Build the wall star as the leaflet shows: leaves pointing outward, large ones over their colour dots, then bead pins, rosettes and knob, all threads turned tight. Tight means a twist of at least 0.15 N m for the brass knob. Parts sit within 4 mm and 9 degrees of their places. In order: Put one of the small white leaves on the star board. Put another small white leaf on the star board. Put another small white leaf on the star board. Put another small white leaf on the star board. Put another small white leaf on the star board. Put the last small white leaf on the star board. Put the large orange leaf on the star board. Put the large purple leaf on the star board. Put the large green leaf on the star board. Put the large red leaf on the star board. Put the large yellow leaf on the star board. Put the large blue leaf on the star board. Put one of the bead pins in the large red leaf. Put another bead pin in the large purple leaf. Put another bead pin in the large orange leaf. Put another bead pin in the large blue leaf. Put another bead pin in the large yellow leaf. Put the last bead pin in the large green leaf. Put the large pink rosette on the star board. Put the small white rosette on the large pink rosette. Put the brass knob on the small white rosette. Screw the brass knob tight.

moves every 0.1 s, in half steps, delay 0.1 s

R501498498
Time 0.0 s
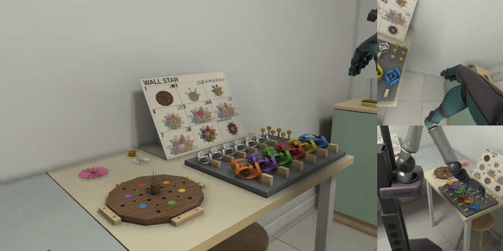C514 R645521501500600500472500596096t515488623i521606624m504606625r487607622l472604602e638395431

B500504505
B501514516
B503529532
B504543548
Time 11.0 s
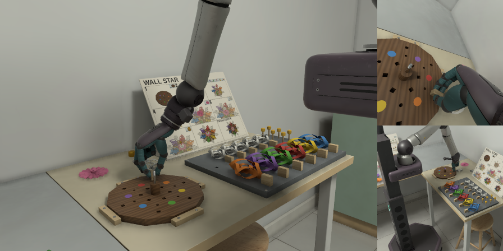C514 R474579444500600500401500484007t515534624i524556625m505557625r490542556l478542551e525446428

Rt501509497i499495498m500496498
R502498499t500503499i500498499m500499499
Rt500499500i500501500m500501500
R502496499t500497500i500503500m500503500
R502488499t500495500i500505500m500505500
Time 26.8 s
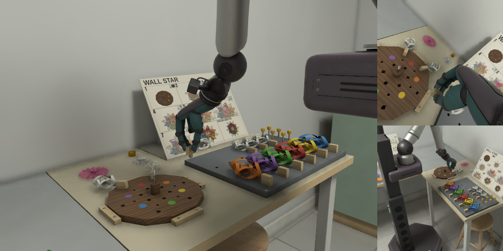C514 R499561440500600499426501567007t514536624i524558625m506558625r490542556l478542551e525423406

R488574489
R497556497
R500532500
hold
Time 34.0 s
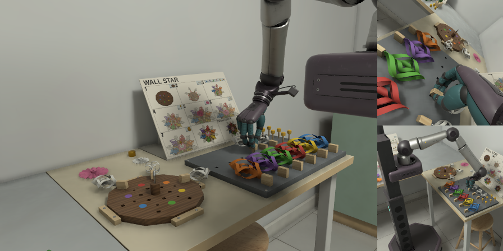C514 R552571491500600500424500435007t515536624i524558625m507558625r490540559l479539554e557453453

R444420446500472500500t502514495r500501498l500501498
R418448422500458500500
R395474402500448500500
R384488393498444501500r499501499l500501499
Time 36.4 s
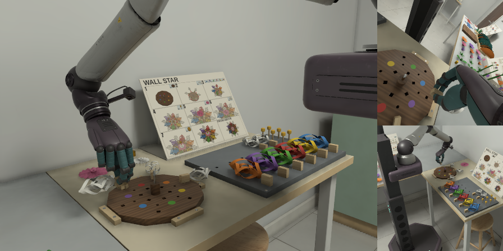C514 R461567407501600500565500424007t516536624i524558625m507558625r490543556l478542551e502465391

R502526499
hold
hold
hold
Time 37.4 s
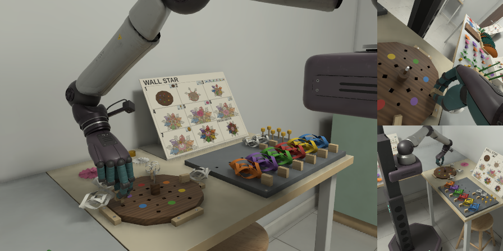C514 R461574407500600500565499424007t516536624i524558625m507558625r490543556l478542551e502471391

R504504499
R504512499
R502516499
R502520501
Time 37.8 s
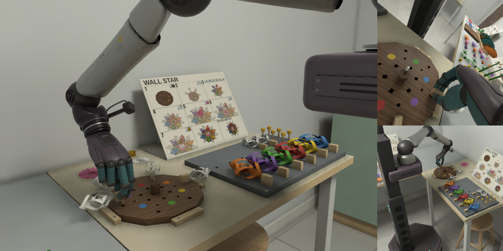C514 R461575407501600499565499424007t516536624i524558625m507558625r490543556l478542551e502472392

R502520499
R502516499
R504512499
hold
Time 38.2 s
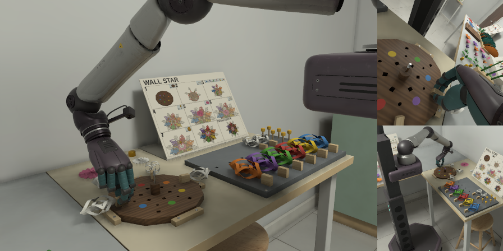C514 R461578407501600499565499424007t516536624i524558625m507558625r490543556l478542551e502475392

Rt503513496i498492497m499493497r500500499
hold
hold
Rt501507498i499497499m500497499
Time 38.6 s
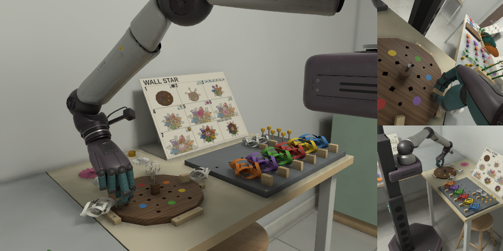C514 R461579407501600499565499424007t516535624i524558625m506558625r490543556l478542551e502476392

R502498499t500501500i501500500m500501500r500500501
Rt500498500i500503500m500503500
R502496499t500496500i500504500m500505500
R502490501t500493500i500508500m500508500r500499502l500499501
R504476501i500506500m500506500l500500503
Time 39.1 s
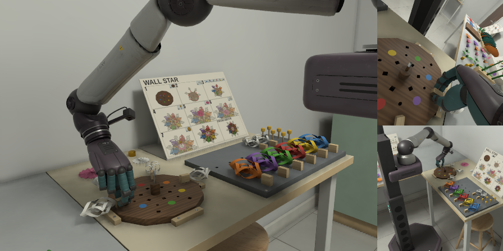C514 R461579407501600499565499424014t516532624i524561625m506562625r490543557l478542551e502476392

R504448501r500498506l500499503
R507422502500502500500r500500504l501498506
R519412513500508500500r500499503
R536418531500516500500t499500500r500500502l500500503
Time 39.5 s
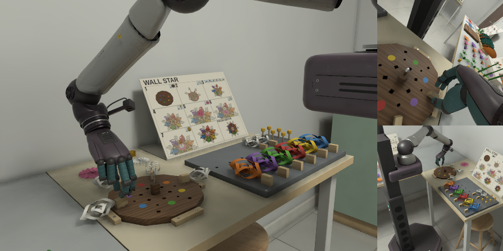C514 R461571407501600499565499424024t516527625i524566625m506567625r490541562l478540556e502470391

R565442558500528500500r500500502l500500502e519418528
R591466581500538500500r500500502e526426553
R611484598500546500500r500500502
R619494606500550500500
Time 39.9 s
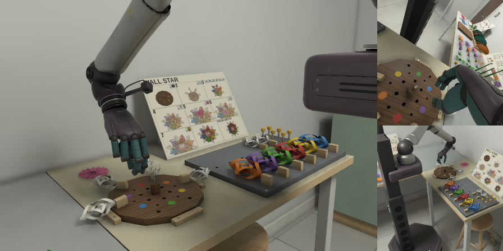C514 R470562416501600499553499415024t515527625i524566625m506567625r490541564l478539559e504457394

R624498609500554500500r500500501
R625498611500554500500
R627498610500554500500
R627498610500554500500
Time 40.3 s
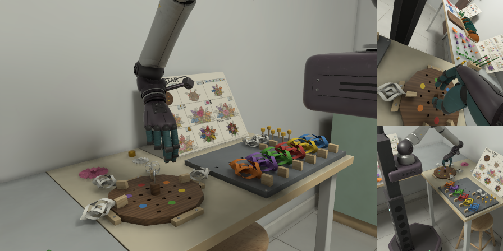C514 R489562433500600499527499404024t515527625i524566625m506567625r490541565l478539559e510449405

R628498612502554499500
R625498611502554499500
R627498610502554499500
R625500611500554500500e570504594
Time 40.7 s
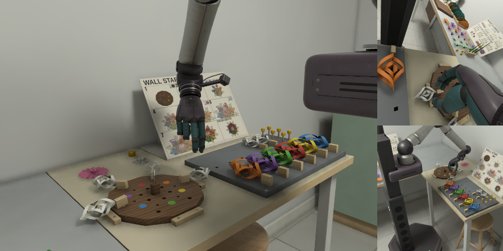C514 R508562450500600499499499400024t515527625i524566625m506567625r490541565l478539559e518447418

R626500613500554500500
R628500612500554500500
R628498612500554500500
R627498610502554499500
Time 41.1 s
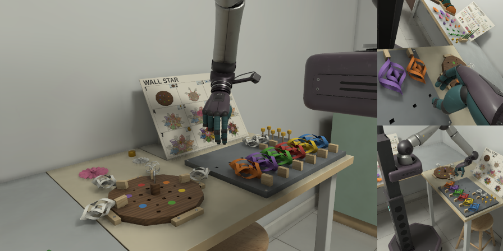C514 R529562469500600499467499406024t515527625i524566625m506567625r490541565l478539559e532448436

R625498611502554499500
R624500609502554499500
R624502609500554500500
R619506604500552500500
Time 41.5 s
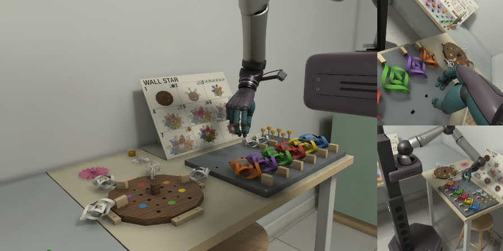C514 R548562487500600499441500419024t515527625i524566625m506567625r490541565l478539559e545453448

R602524589500544500500
R579540570502534499500
R551544543502522499500
R528538523
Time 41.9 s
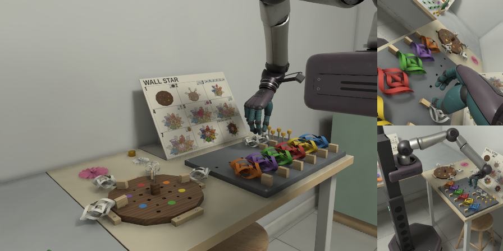C514 R562567499500600499425500433024t515527625i524566625m506567625r490541565l478539559e558461455

R511522507
hold
hold
hold
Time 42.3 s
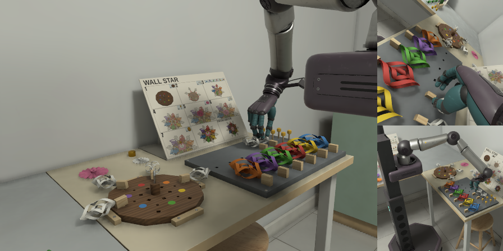C514 R563570500500600500424500435024t515527625i524566625m506567625r490541565l478539559e560464456

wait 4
R499498498
hold
hold
R499502498
R499506496
R501520496501500502500
R501530498t500506500i500496500m500495500
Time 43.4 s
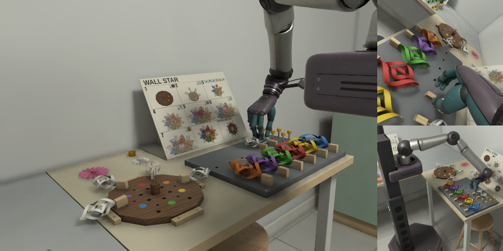C514 R563570500500600500424500435024t515527625i524566625m506567625r490541565l478539559e559464456

R501540498
R501542498i500496500m500495500
R501534498t500505500i500495500m500495500
R501524498t500505500m500495500
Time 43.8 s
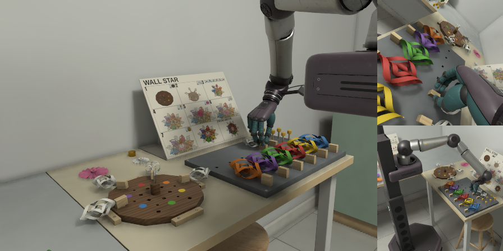C514 R563577500500600500424500435012t515534625i524561625m506561625r490541565l478539559e561470457

Rt500505500i500495500m500495500
R499504498t500500499i500495500m499500500
Rt501506498i499498499m500498499
Rt501512496i499497498m500496497r500500498l501500498
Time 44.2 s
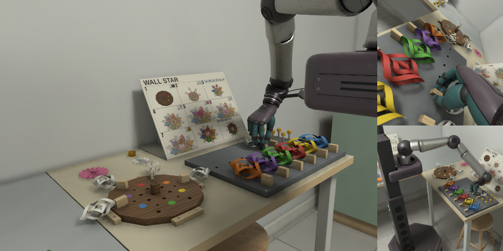C514 R563578500500600500424500435010t515534625i524558626m506559626r490541565l478539559e561471457

Rt502517495i499495498m500493497r500500497
Ri499494498l501500497
R501490498r500500497
R501476498r500500497l500500498
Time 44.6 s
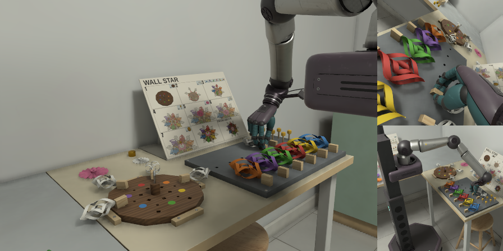C514 R563578500500600500424500435007t515536624i524559625m507559625r490541562l479539556e561471457

R499442498l500500498e494454493
R496412495500504500500m499492496r500500497l500501498e492422486
R485394479500516500500e477396473
R472398456500536500500r500501497l500501498
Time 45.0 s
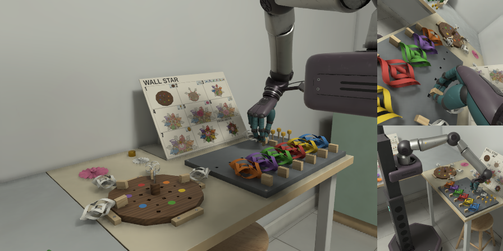C514 R562568500500600500423500437007t515536624i524559625m506558625r490540559l479540554e560461456

R446424424500564500500
R423454396500590500500
R408478373500608500500t501514495i499493497m500493497r499501499l500501498
R400490363498616501500
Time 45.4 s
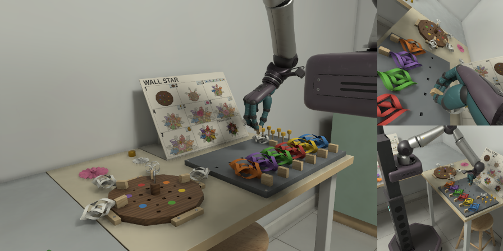C514 R554559490499600501406500465007t515536624i524559625m506558625r490541557l479541552e554446450

R403496358498618501500
R408498359498616501500r500501499
R416500365498610499500e437432400
R422500371497604497500e403458379
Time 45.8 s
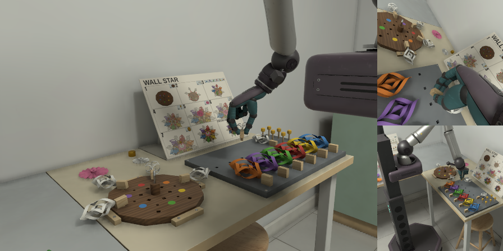C514 R536558467499600501406498533007t515536624i524558625m507558625r490543556l478542551e544427432

R426500380497600497500e382480356
R428500386499598498500e377490332
R429498390500598500500e386496309
R433498395502592499500e403502293
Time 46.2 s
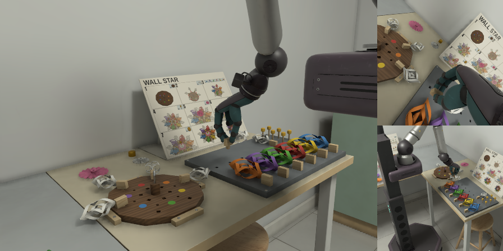C514 R526558451500600499430501572007t515536624i524558625m507558625r490543556l478542551e530424416

R437498402502584499500e423510283
R440498411502578499500
R442500417502574501500
R441500422501570502500
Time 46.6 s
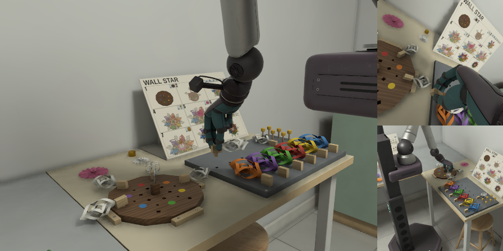C514 R516558436501600500469501595007t515536624i524558625m507558625r490543556l478542551e517424385

R442502424501564502500
R438500425501560504500e523646220
R434502426501558504500e540658258
R437518429503558503500e544656318
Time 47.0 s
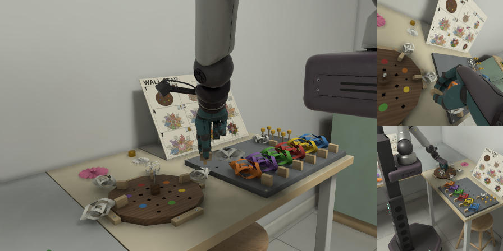C514 R508559424501600499504501600007t515536624i524558625m507558625r490543556l478542551e514437345

R448540436502556501500
R465566454502542499500
R482580474
R495570489
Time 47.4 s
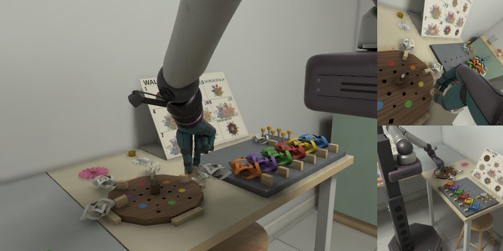C514 R500565415500600500530500595007t515536624i524558625m507558625r490543556l478542551e519460321

R501552498
hold
R502512499
hold
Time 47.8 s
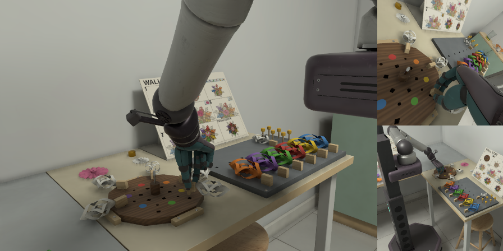C514 R500573414500600500533500594007t515536624i524558625m507558625r490543556l478542551e518468321

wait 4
R503500503
R505500503
hold
hold
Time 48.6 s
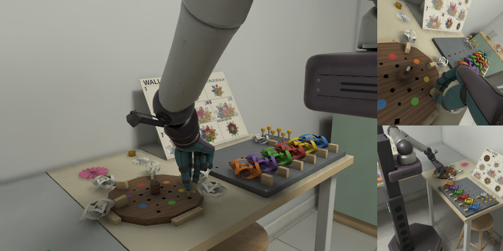C514 R500574414500600500533500594007t515536624i524558625m507558625r490543556l478542551e518468321

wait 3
R502498499
hold
R504500499
R504504499
R504510499
R502514499
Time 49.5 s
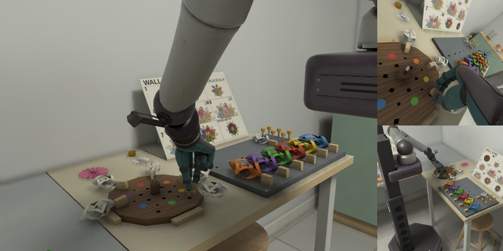C514 R500574414500600500533500594007t515536624i524558625m507558625r490543556l478542551e518468321

R502518499
R502520499
R502518499
R502514501
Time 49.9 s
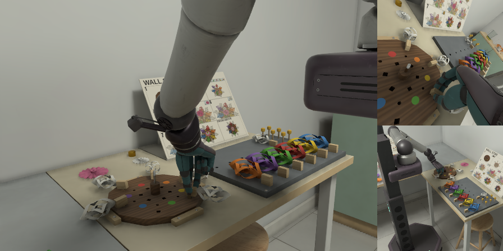C514 R500577414500600500533500594007t515536624i524558625m507558625r490543556l478542551e517470322

R502510501
hold
hold
hold
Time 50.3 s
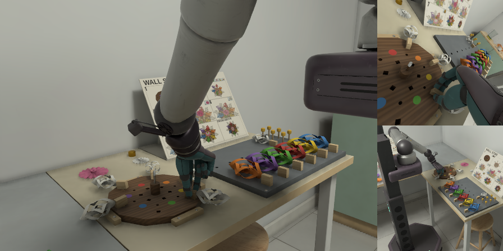C514 R500579414500600500533500594007t515536624i524558625m507558625r490543556l478542551e517472322

R502500499t501507498i499497499m499496498
Rt500500501i500500501m500499500
R502498499t500498500i500502500m500502500
Rt500496500i500504500m500504500
R502488499t500492499i500508499m500508500r500499502l500499501
R502474501i500507500r500497503l501498505
R502444501i500503500m500504500r500498506l500499504
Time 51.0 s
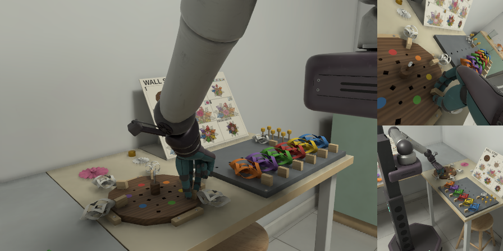C514 R500578414500600500533500594016t515532625i524563625m507563625r490542556l478542551e517472322

R506418507500496500500t500499500r500499504l501498504
R519412521500484500500r500500503l500499504e509420503
R535422542500468500500r500500502l501499504
R552450564500454500500r500500502
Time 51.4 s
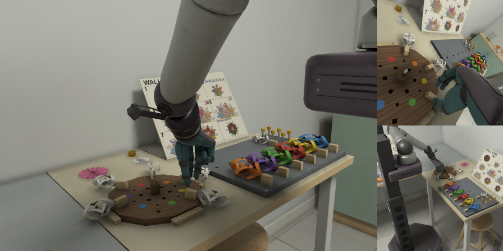C514 R500568415500600500531500595024t515527624i524566625m507567625r490540562l479539556e518463321

R562472575500444500500r500500502
R566488582502438499500r500500502l500500501e454352731
R568492588502434499500r500500502e471372765
R569494590502428501500e492408772
